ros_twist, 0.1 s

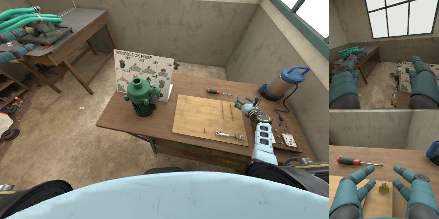R 534 -570 69, 92 -14 -37, -14 -99 0, 39, tips 19 -27 131, 19 27 131, -19 27 131, -19 -28 131. L 477 425 528, 100 4 -7, 3 -99 -14, 112, tips 19 66 131, 19 -66 131, -19 -66 131, -19 66 131. Base. Camera 121 -5 674, 53 -4 -84, -8 -100 0

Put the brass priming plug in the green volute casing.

right_twist: {linear: {x: 0.002, y: -0.002, z: -0.061}, angular: {x: 0.00, y: 0.00, z: 0.00}}
right_gripper: {position: 0.039}
right_thumb: {thumb_x: 0.000, thumb_y: 0.000, thumb_z: 0.000}
right_index: {index_x: 0.000, index_y: 0.000, index_z: 0.000}
right_middle: {middle_x: 0.000, middle_y: 0.000, middle_z: 0.000}
right_ring: {ring_x: 0.000, ring_y: 0.000, ring_z: 0.000}
left_twist: {linear: {x: 0.000, y: 0.000, z: 0.000}, angular: {x: 0.00, y: 0.00, z: 0.00}}
left_gripper: {position: 0.112}
left_thumb: {thumb_x: 0.000, thumb_y: 0.000, thumb_z: 0.000}
left_index: {index_x: 0.000, index_y: 0.000, index_z: 0.000}
left_middle: {middle_x: 0.000, middle_y: 0.000, middle_z: 0.000}
left_ring: {ring_x: 0.000, ring_y: 0.000, ring_z: 0.000}
cmd_vel: {linear: {x: 0.000, y: 0.000}, angular: {z: 0.00}}
